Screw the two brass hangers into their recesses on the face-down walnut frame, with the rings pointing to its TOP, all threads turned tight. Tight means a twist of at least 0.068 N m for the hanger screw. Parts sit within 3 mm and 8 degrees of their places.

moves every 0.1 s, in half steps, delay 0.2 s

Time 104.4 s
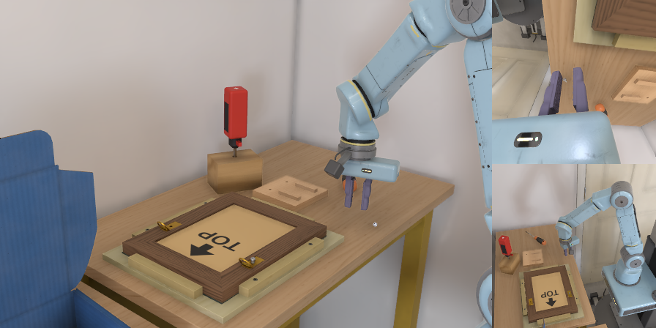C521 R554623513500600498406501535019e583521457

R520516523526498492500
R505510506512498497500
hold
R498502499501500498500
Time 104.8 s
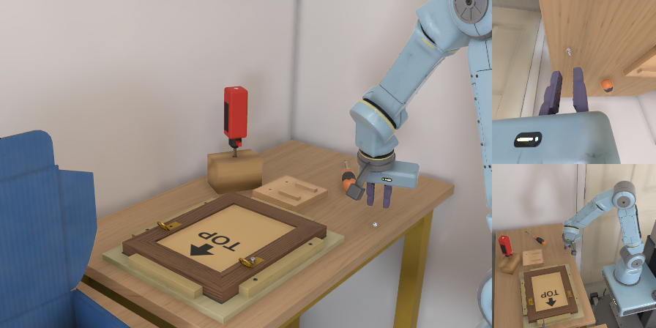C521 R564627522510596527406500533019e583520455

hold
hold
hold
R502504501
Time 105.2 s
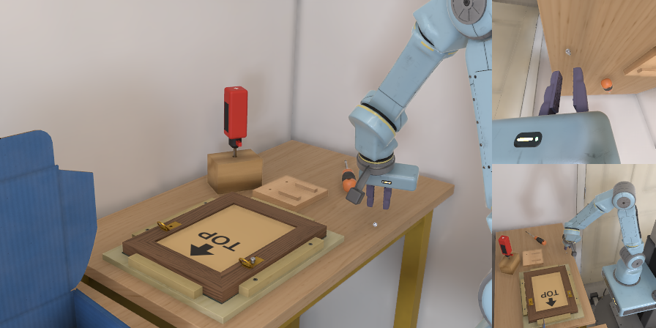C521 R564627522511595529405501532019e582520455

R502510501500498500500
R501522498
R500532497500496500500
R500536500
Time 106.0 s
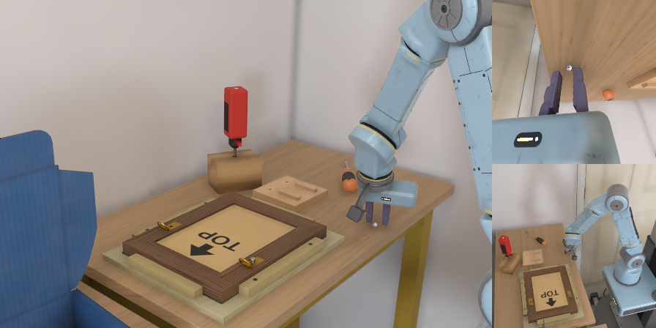C521 R564636522510595529405501530019e577523460

hold
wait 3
R503502500
R503506500
R503506500
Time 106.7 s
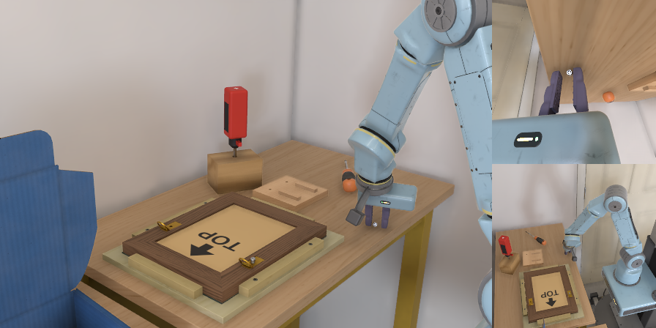C521 R564637522510595529405501530019e575523461

R503504500500500500481
hold
R503502500
hold
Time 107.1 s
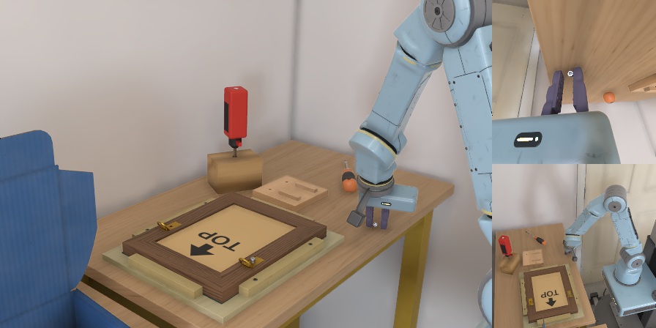C521 R565638522510595529405500530011e575524461

hold
R500502500
hold
hold
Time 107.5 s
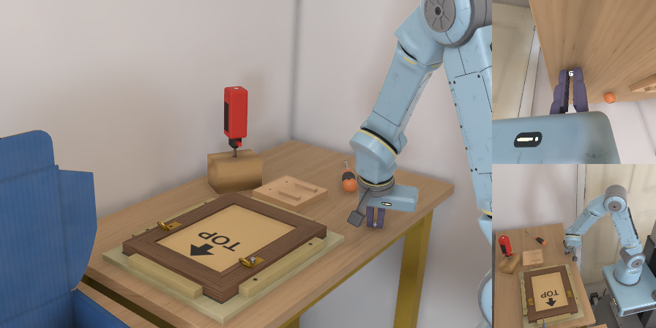C521 R565638522510595529405500530007e575523461

R500498500
R500492500
R493478500
R480464497499500502500
R450460490493502502500
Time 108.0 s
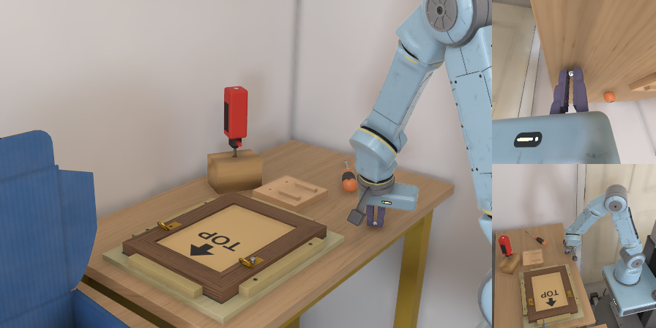C521 R565637522510595529405501530007e576523460

R419462484485504504500
R394470478474508508500
R381476472464510515500
R376484471458512519500
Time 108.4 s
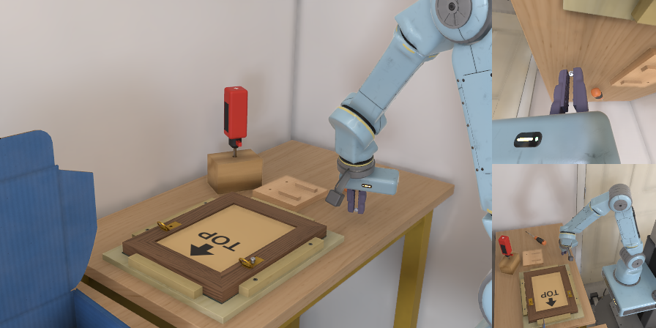C521 R551628519508597521405501533007e577522457

R373486472454514521500
R370488469453514522500
R370490469452514524500
R369492471453514525500
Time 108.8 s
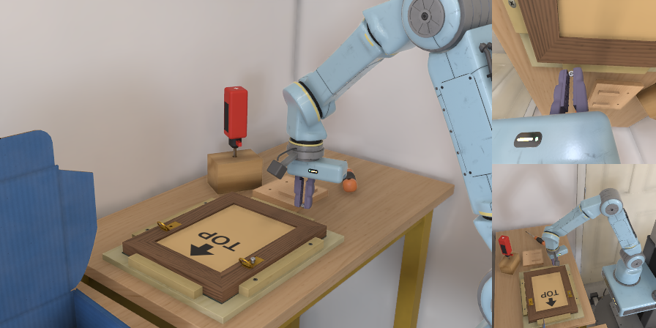C521 R524624513496599490409501542007e570526464

R368494473455514526500
R368494473455514529500
R371498472455514529500
R381500475457516530500
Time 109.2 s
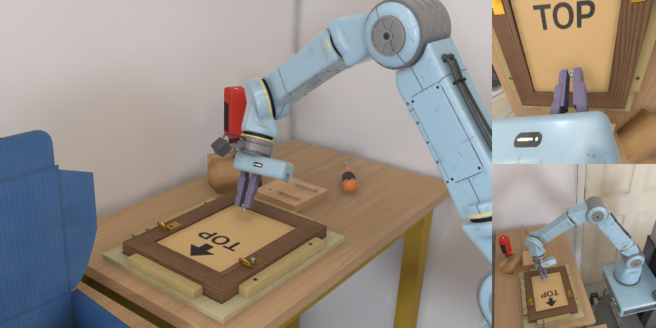C521 R496622506476588459414500551007e560535475

R394504480461516528500
R420508487466512525500
R444514491474510521500
R474514498485508514500
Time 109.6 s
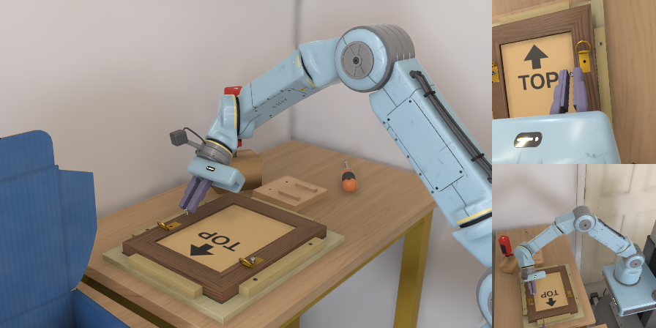C521 R471622501455565439419500559007e551547486

R493512500492504507500
R500508500
hold
hold
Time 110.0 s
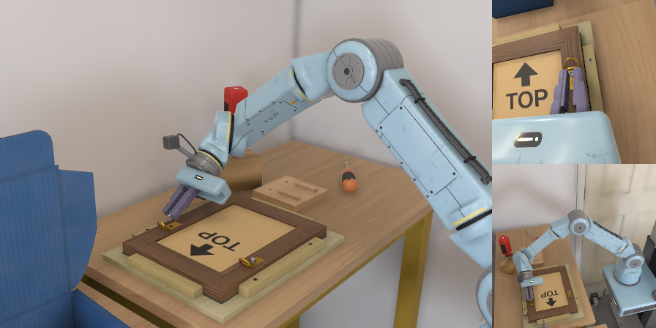C521 R466624500447554435422500562007e548553491

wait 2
R500502500
R502504501
R502508501
R502512501
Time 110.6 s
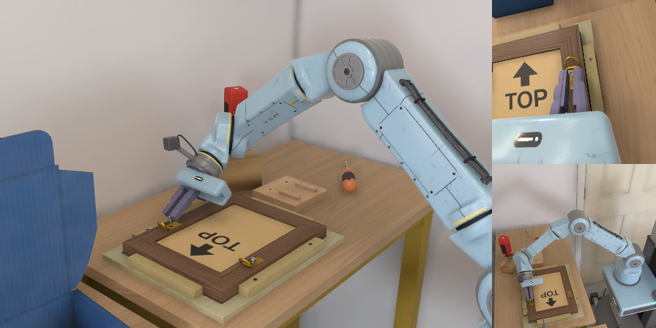C521 R466625500448555435422500562007e548553491

R502514501
R502512501
R499510502
hold
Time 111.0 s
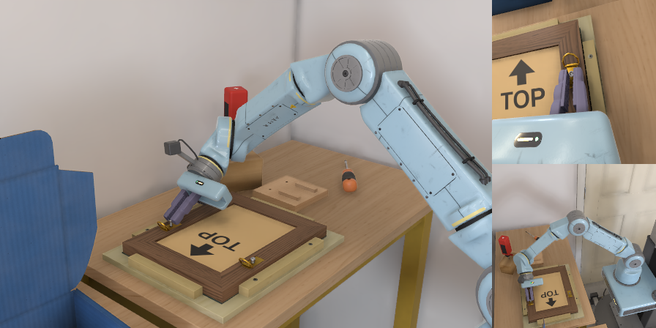C521 R467627500448555435422500562007e548554492

R500506500
hold
hold
hold
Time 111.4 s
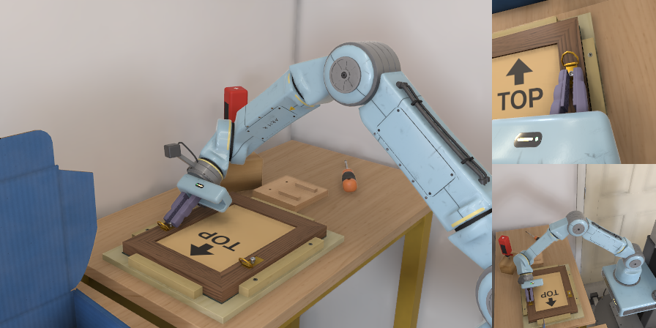C521 R467628500447554435422500562007e548555492

R500500500500500500510
R500500500500500500508
hold
hold
hold
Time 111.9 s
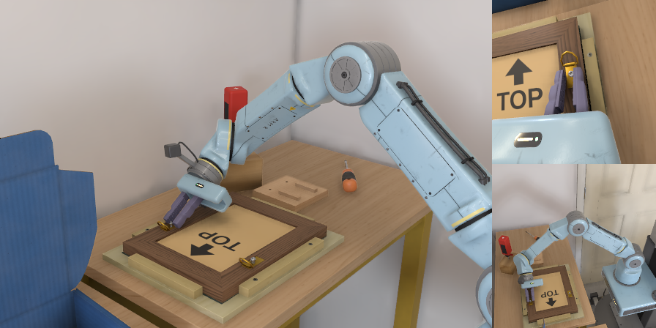C521 R467628500447554435422499563016e548555492

R500500500
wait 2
R499498502
R500494503500500500540
R507482508500500500540
R512468514500500500540
R517452523501506498540
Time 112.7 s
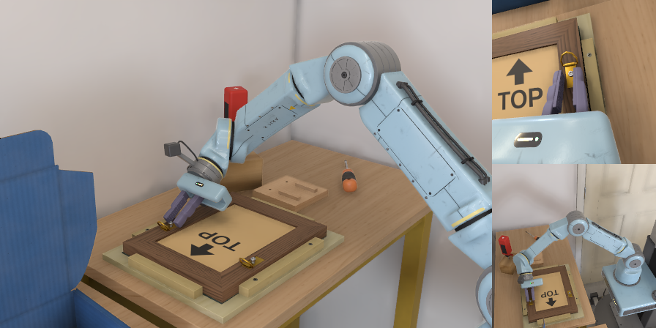C521 R467627501447554435422500562015e548555492

R522438534502514497540
R526426545504530495540
R529428555507544490533
R531428561510558487500
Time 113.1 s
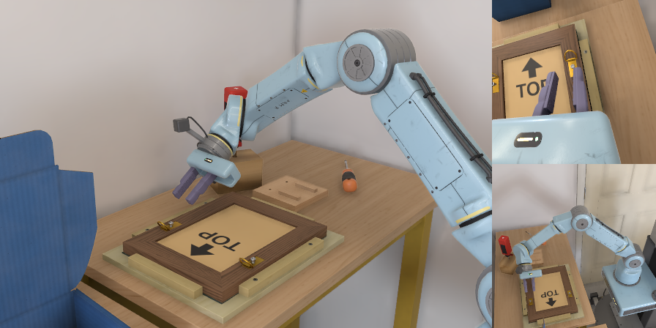C521 R471616507443556440427500568031e552549490

R534430568511568486500
R537432573508572483500
R539438577504572481500
R540442580503572480500
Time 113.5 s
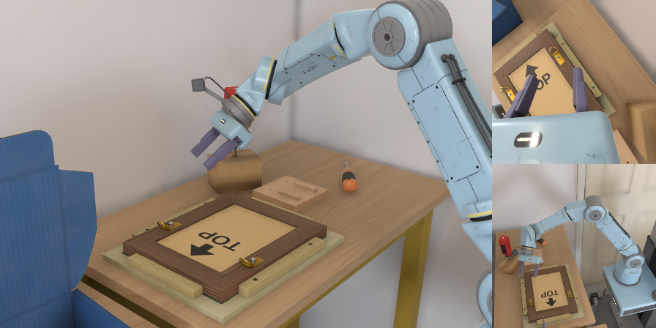C521 R478600521430566473464500593058e561536479

R541444581502574481500
R544448584499574482500
R547454583494572481500
R546460585492572481500
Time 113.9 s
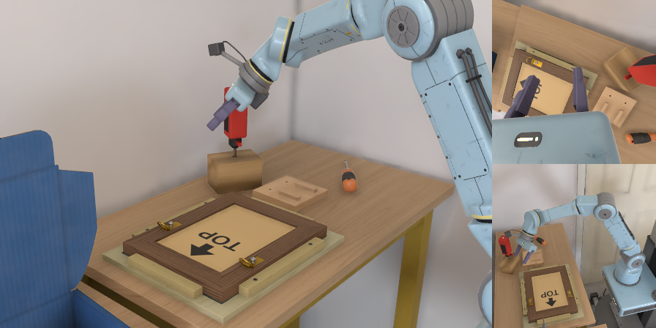C521 R487588538436576511518501598058e564530467

R546464585490574483500
R544474581488574483500
R540484570488568486500
R532498554488558489500
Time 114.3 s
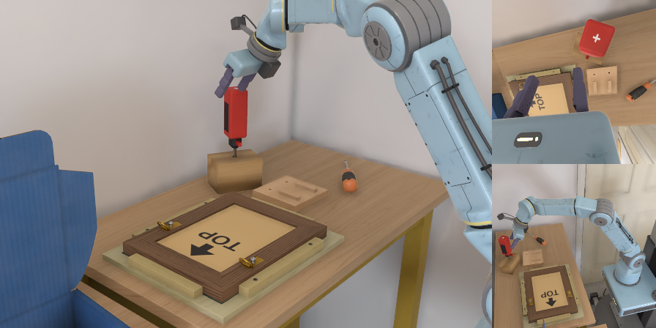C521 R498579557460585535567501574058e556533466

R522510534490544493500
R511512516494528495500
R504510505497514498500
hold
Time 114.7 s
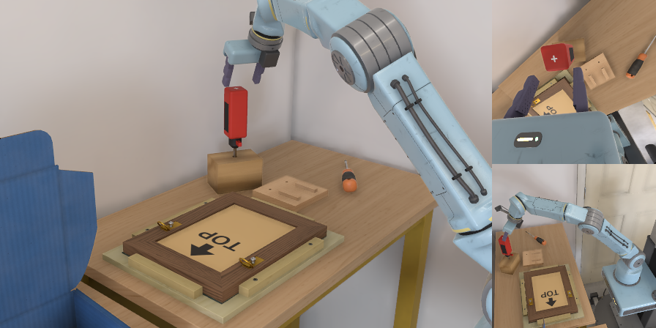C521 R504579567481590539590500543058e547542472

hold
hold
R498502499
R497506500
R495514504
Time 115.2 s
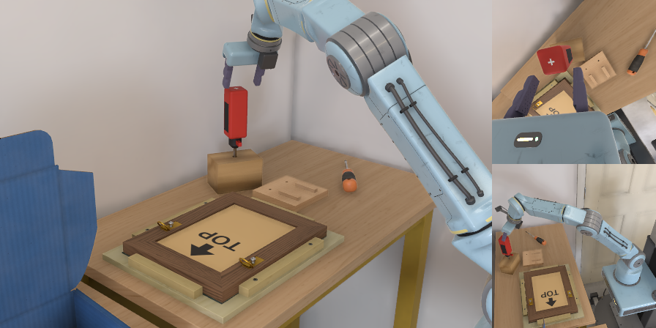C521 R504580567483591539592500539058e545543473

R491522506
R488534509
R486542512
R487548518
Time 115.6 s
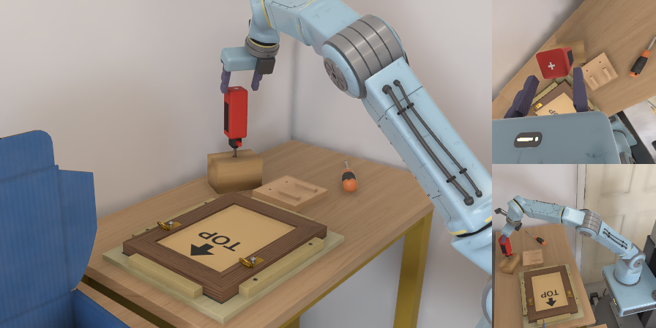C521 R502583568483591539592500539058e544544474

R487544518
R488536513
R490526510
R494516505
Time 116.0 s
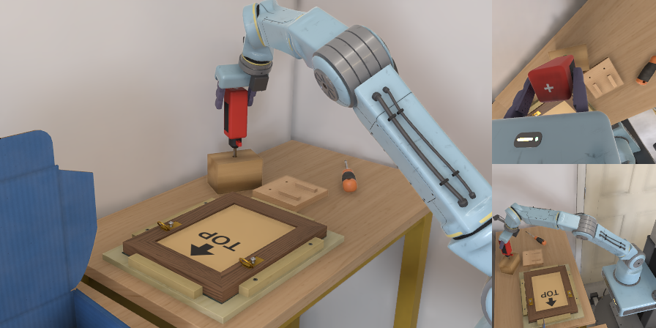C521 R499593571483591539592500539058e541549476

R498508503
hold
hold
R500500500500500500460
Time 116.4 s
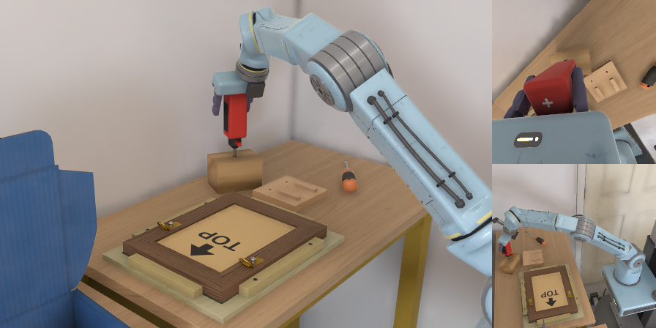C521 R498596572483591539592500539058e540551478

R500500500500500500460
R500500500500500500460
R500500500500500500460
R500500500500500500490
R500500500500500500490
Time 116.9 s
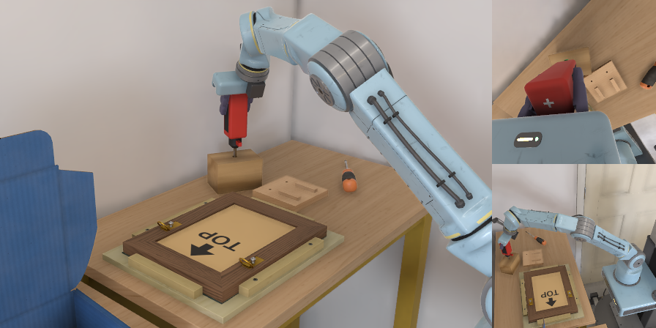C521 R498596572483591539592500539042e540551478

R500500500500500500490
hold
hold
hold
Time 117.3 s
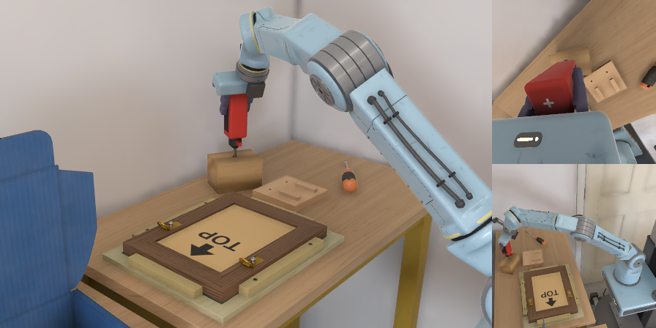C521 R498596572483591539592500539041e540551478

hold
R500496500
R500490500
R500474500
R501456498
R501430498
R500414493
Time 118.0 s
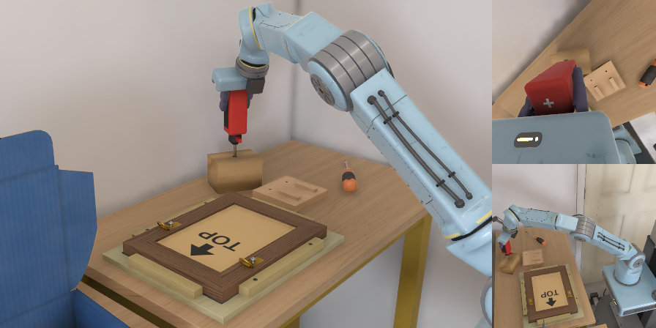C521 R498593573483591539592500539041e540551478

R504422465
R505444434500498500500
R504462405500492500500
R506482392500484500500
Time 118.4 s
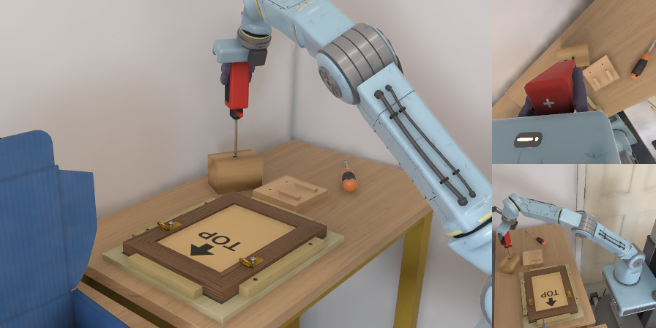C521 R499577568483591539592500540041e543548478

R507494385500474500500
R507496382499466502500
R505498384497460500500
R505498384498458499500
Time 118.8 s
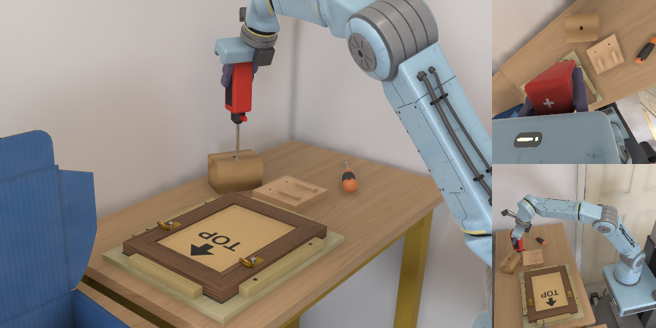C521 R500574544478590536585500553041e550534457

R505500381500456500500
R505502381499456502500
R505506384497456500500
R504508382498458499500
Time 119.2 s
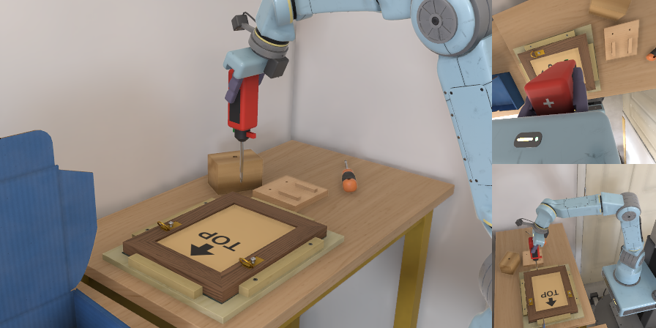C521 R501574518467590528564500577041e568523443

R505510384500458500500
R506512386500458500500
R505518394498458499500
R504522405498458499500
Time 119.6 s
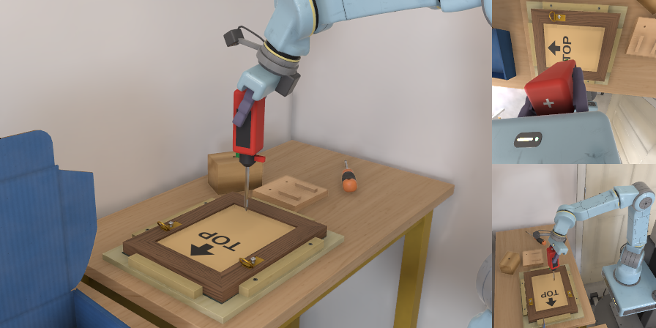C521 R502576493460590516536499593041e587517439

R504528435497466500500
R502530461497474500500
R500522483500484500500
R501510496500492500500
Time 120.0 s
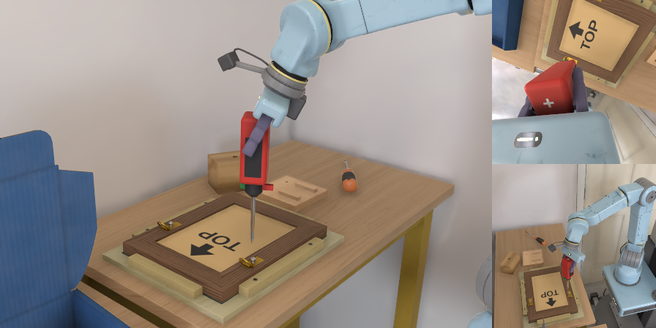C521 R504582476458591504509500600041e597516439

hold
hold
R500498500
hold
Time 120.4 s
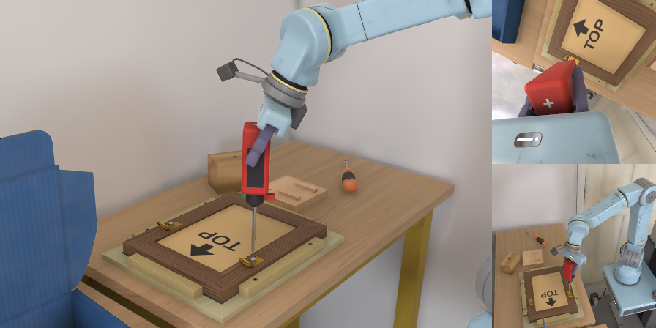C521 R504584475458591501503500600041e596516439

hold
R500502500
R503506500
R504510501
R504512501
R502512501
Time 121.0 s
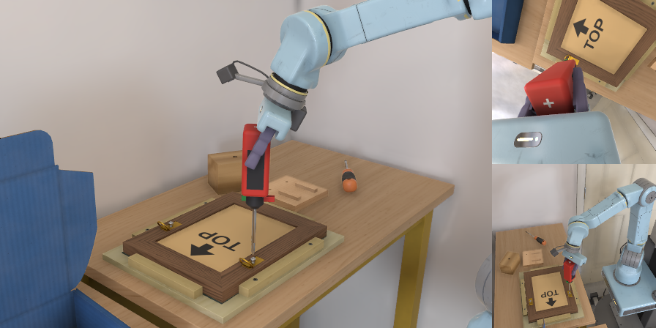C521 R504585475458591501503500600041e596516439

R500512500
R500512500
R500514500
hold
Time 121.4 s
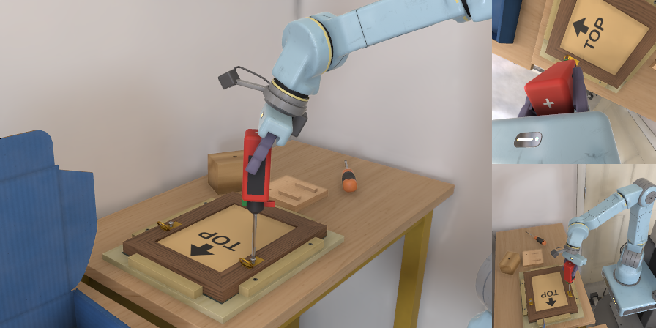C521 R504587475457590501504500600041e595516439

R498512499
hold
hold
R500510497501498498500
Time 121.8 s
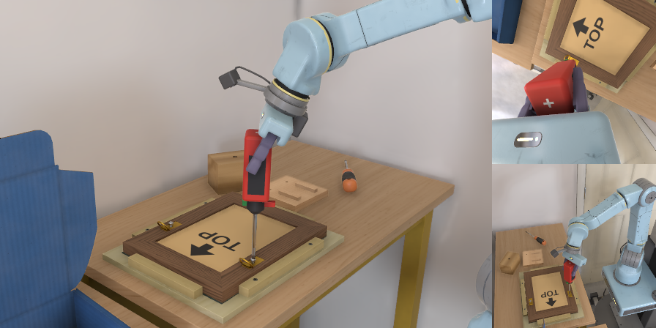C521 R504587475457590501504501600041e595516439

hold
hold
R500510500
hold
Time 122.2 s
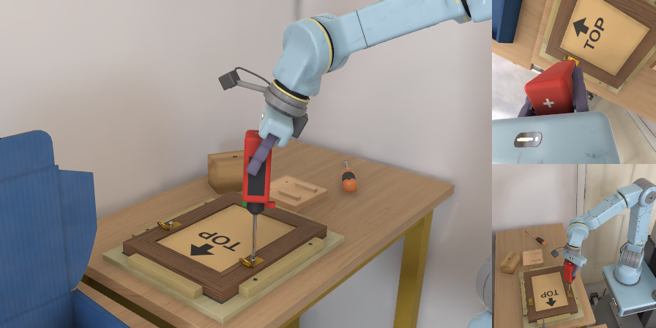C521 R504588475457590501503500600041e595516439

R500512500
hold
hold
hold
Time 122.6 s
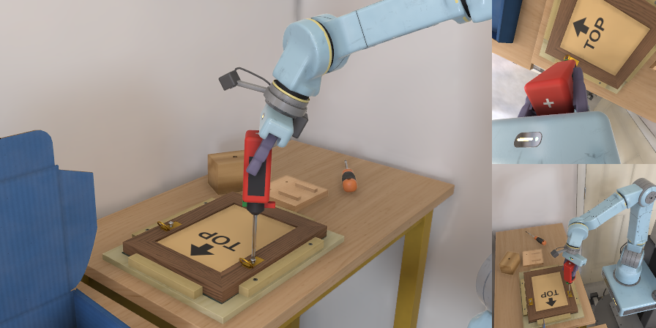C521 R504588475457590501503501600041e595516439

hold
hold
hold
R498512499
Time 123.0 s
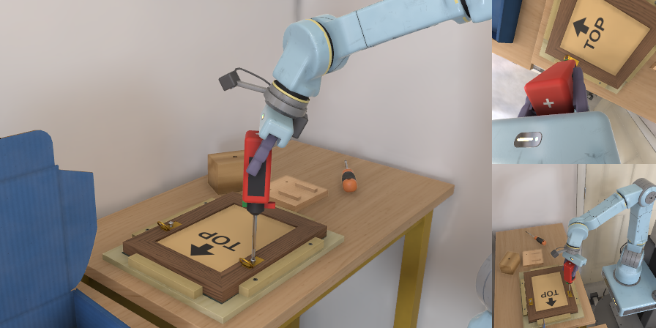C521 R504588475457590501503501600041e595516439

hold
hold
hold
hold
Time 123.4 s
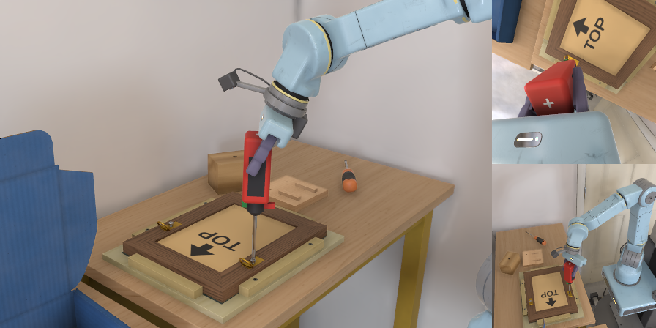C521 R504588475457590501503501600041e595516439

R501512498
hold
hold
hold
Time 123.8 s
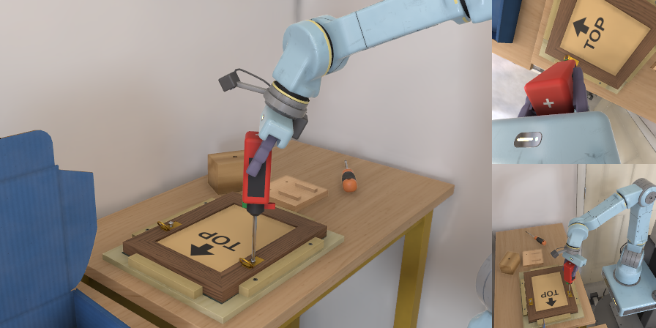C521 R504588475456590501503500600041e595516439

R498512499
hold
hold
hold
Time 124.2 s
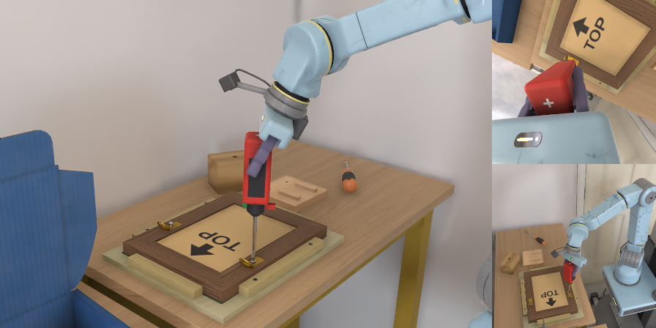C521 R504588475457590501503500600041e595516439

hold
hold
hold
R500512500
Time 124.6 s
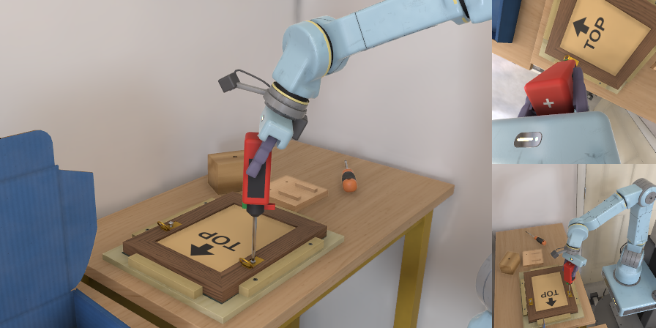C521 R504588475457590501502500600041e595516439

hold
hold
hold
hold
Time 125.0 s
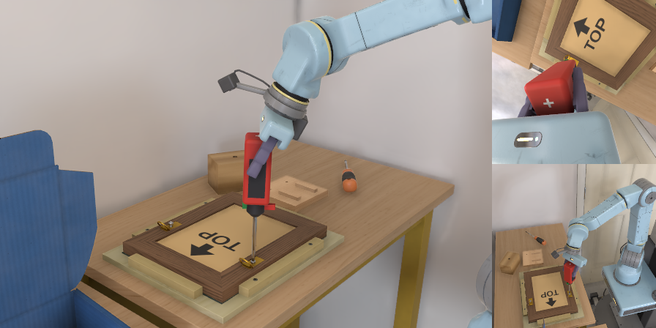C521 R504588475457590500501500600041e595516439

hold
hold
R498510499500500497500
R498510499500496497500
R498506499
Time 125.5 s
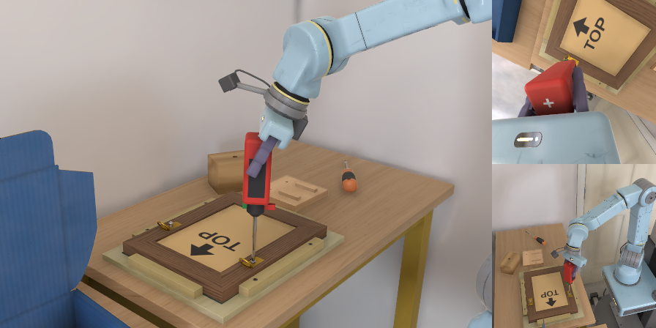C521 R504588475457590500502500600041e595516439

R498504499501496498500
R500500497
R500496500
R498480503
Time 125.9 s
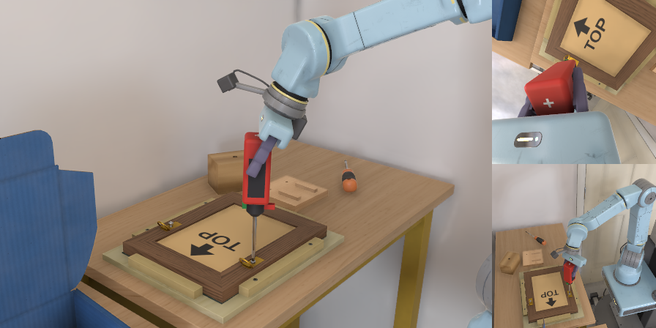C521 R504588475457590499500500600041e594516439

R490466510
R468464526
R443470545
R425480559500502500500
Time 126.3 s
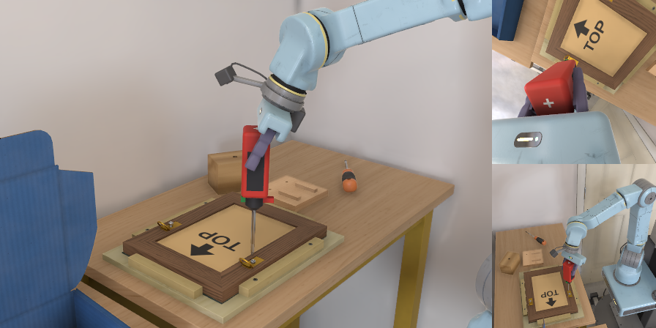C521 R503585476458591500499500600041e594516439

R418486568
R414492570500502500500
R415496569500504500500
R421502565
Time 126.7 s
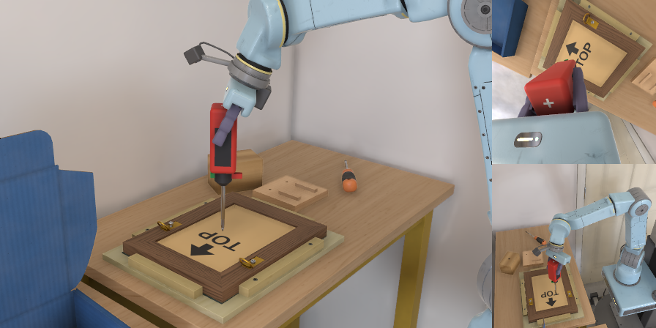C521 R488580487458591500500500600041e573520438

R428506558502502501500
R447512543502502501500
R469516524
R487512510
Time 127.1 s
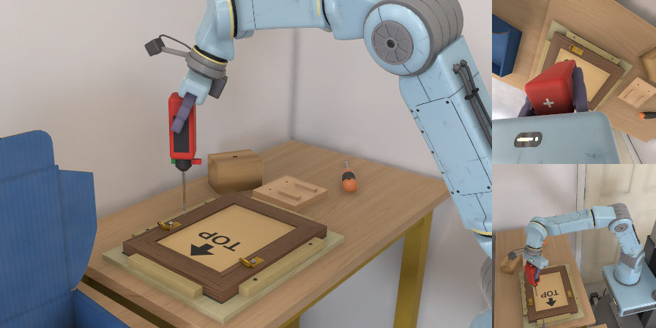C521 R470581502458591501502500600041e552530446

R495506504
R500502500
R501500498
hold
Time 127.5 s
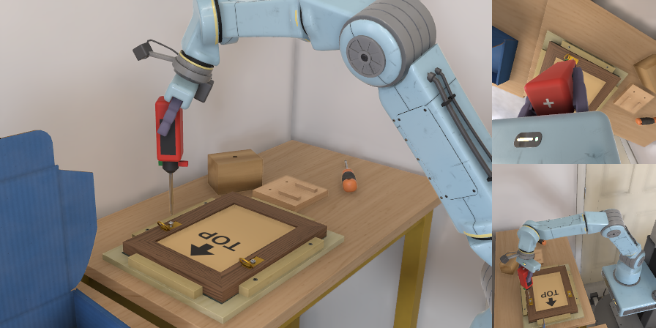C521 R466584505458591501503500600041e547534448

hold
hold
R501502498
R501508498
R498510499
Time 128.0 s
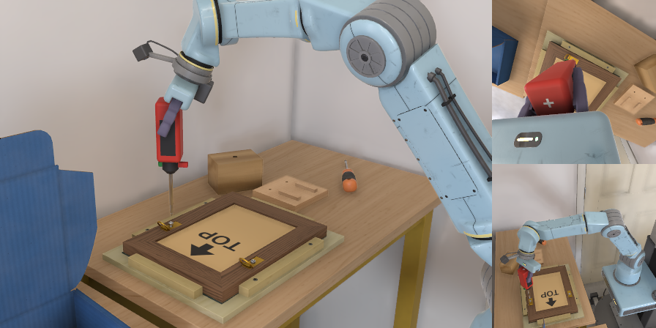C521 R466584505458591501503500600041e547534448

R500512500
R500512500
R501512498
R500512500
